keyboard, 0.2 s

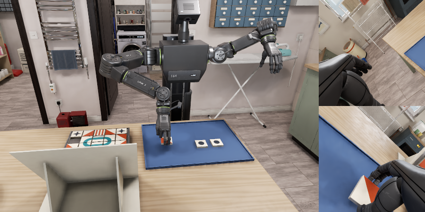R 33 567 823, 0 100 0, 3 0 -100, 46, tips 13 9 105, 20 67 106, 5 67 105, -8 34 50, -18 33 46. L 505 288 1005, 0 100 0, -13 0 99, 81, tips 13 10 103, 18 -89 104, 3 -90 105, -11 -90 102, -24 -88 86. Base. Camera 1475, 0 44 90, 100 0 0

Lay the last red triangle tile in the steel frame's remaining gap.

R> a46 r8 w4 e10 x15
